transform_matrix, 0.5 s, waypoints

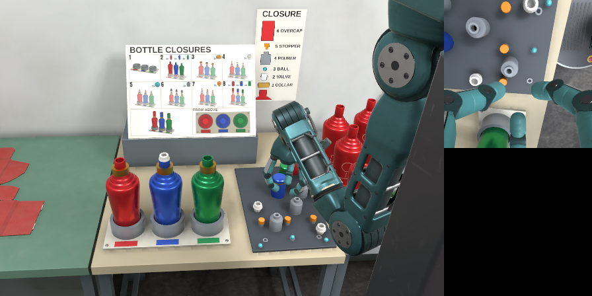R 396 46 170, 0 0 -100, -86 51 0, 34, tips 0 -25 153, 22 13 152, -22 13 152. Base. Camera -422 391 839, 82 -18 -54, -19 -98 2
matrix: -0.511 -0.860 0.002 0.396 -0.860 0.511 -0.002 0.046 0.001 -0.003 -1.000 0.170; gripper: 0.034; thumb: 0.000 -0.025 0.153; index: 0.022 0.013 0.152; middle: -0.022 0.013 0.152
base: 0.000 0.000 0.000

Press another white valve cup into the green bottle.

matrix: -0.584 -0.812 0.005 0.373 -0.812 0.584 -0.004 -0.064 0.000 -0.007 -1.000 0.100; index: 0.022 0.012 0.153
